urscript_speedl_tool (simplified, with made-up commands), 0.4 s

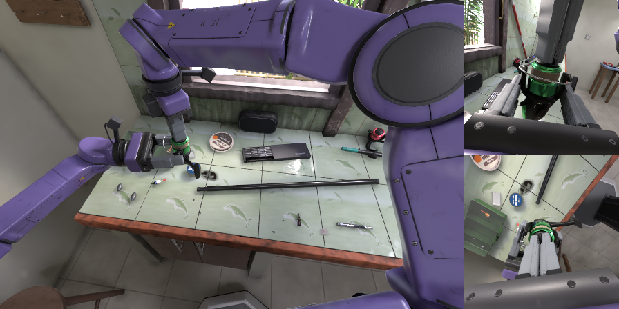R -127 346 351, 0 100 0, 58 0 -81, 6. L -134 402 350, 100 -1 8, 8 -1 -100, 62. Base. Head -9 50. Camera 656, 0 77 64, 100 0 0

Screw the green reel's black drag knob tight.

right: speedl(in_tool([0.000, -0.002, -0.001, -0.01, 0.00, 2.06]), a=5)
right: rq_move(239)
left: speedl(in_tool([0.000, 0.000, 0.000, 0.00, 0.00, 0.00]), a=5)
left: rq_move(114)
set_base([0.000, 0.000, 0.000])
set_head([0.00, 0.00])
